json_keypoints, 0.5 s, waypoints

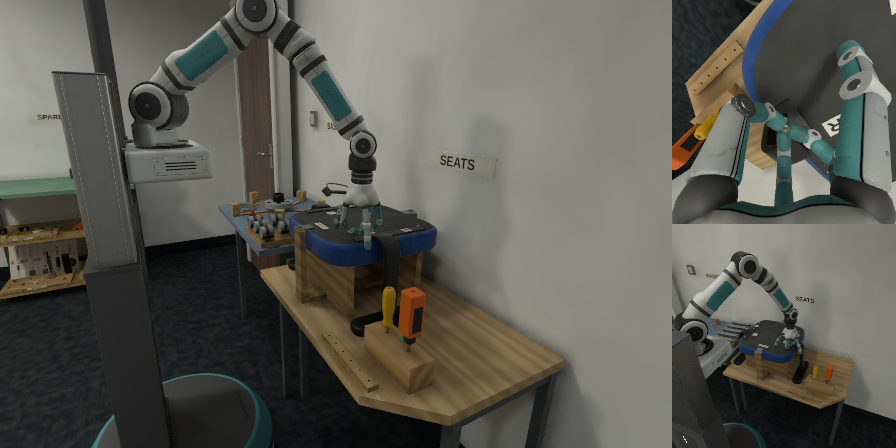R 527 -271 272, 0 3 -100, 100 -1 0, 6, tips 0 -10 132, 89 -29 145, 7 10 132, -6 9 132, -91 -29 145. Base. Camera -3 -1123 608, 45 84 -30, 88 -47 1
{"arm": {"points": [527.2, -274.1, 391.8, 514.0, -270.7, 271.9, 540.1, -270.9, 271.9], "thumb": [0.0, -10.4, 132.2], "index": [88.9, -28.9, 145.4], "middle": [7.2, 9.9, 132.2], "ring": [-6.1, 8.5, 132.0], "little": [-91.0, -29.3, 144.7]}, "base": [0.0, 0.0, 0.000]}

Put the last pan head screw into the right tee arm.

{"arm": {"points": [528.1, -275.1, 383.3, 517.9, -271.7, 263.3, 537.9, -271.8, 263.3], "thumb": [0.0, -6.2, 129.2], "index": [88.7, -28.9, 145.5], "middle": [4.3, 5.5, 128.9], "ring": [-3.4, 5.5, 129.2], "little": [-90.7, -29.1, 144.8]}, "base": [0.0, -0.2, 0.000]}
